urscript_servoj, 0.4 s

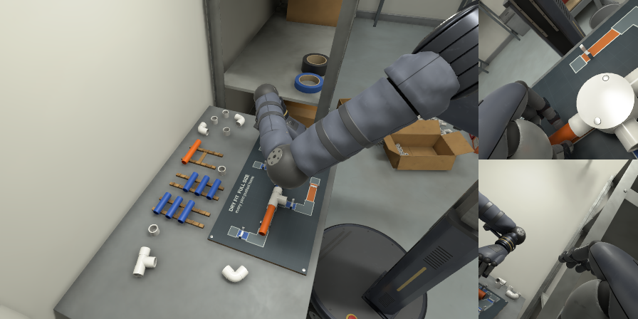R joints -47 39 -19 122 -4 33 13, 259 -102 151, 61 61 -50, 36 35 86, 96, tips 15 -12 123, 21 106 124, 4 106 125, -13 107 122, -28 104 102. L joints 27 35 -46 89 77 -100 -115, 373 191 29, 2 -4 -100, 88 47 0, 7, tips 16 -31 124, 16 -61 125, 7 -45 63, -10 -43 56, -22 -42 51. Torso joints 841. Camera -36 718 700, 54 -41 -73, -61 -79 -1
servoj([-0.8198, 0.6797, -0.3245, 2.1232, -0.0631, 0.5774, 0.2318]) # right
rq_move(0) # right
set_thumb([0.015, -0.012, 0.123]) # right
set_index([0.021, 0.106, 0.124]) # right
set_middle([0.004, 0.106, 0.125]) # right
set_ring([-0.013, 0.107, 0.122]) # right
set_little([-0.028, 0.104, 0.102]) # right
servoj([0.4706, 0.6138, -0.8060, 1.5589, 1.3494, -1.7501, -2.0050]) # left
rq_move(237) # left
set_thumb([0.016, -0.031, 0.124]) # left
set_index([0.016, -0.061, 0.125]) # left
set_middle([0.007, -0.045, 0.063]) # left
set_ring([-0.010, -0.043, 0.056]) # left
set_little([-0.022, -0.042, 0.051]) # left
set_torso([0.841])

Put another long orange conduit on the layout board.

servoj([0.4697, 0.6150, -0.8064, 1.5601, 1.3490, -1.7518, -2.0048]) # left
rq_move(223) # left
set_thumb([0.015, -0.027, 0.124]) # left
set_index([0.015, -0.065, 0.125]) # left
set_ring([-0.011, -0.042, 0.056]) # left
set_little([-0.021, -0.041, 0.051]) # left
